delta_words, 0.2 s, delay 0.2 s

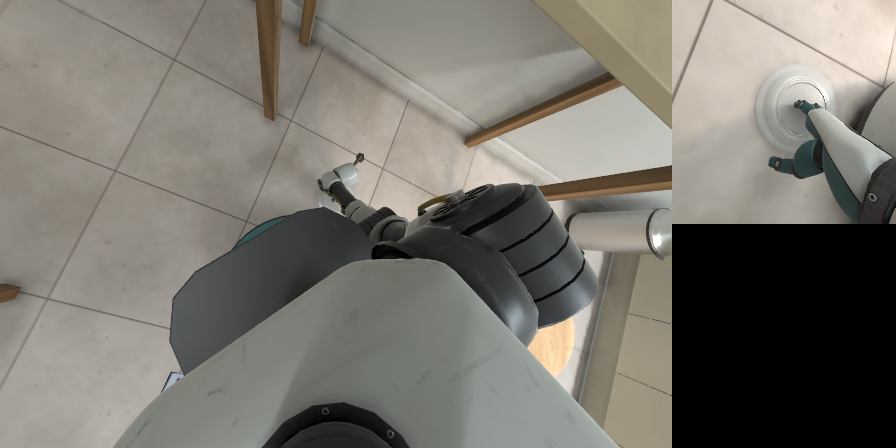R 234 945 205, -42 83 36, 64 55 -53, 96, tips 20 28 125, 26 140 100, 3 148 104, -17 142 101, -34 117 93. Base. Head -35 65. Camera 1015, 27 96 2, 96 -27 0

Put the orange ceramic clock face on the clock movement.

R left 1 tipaway 0t500500500i500500500m494490509r500500500l499501498 B550552445 E501500
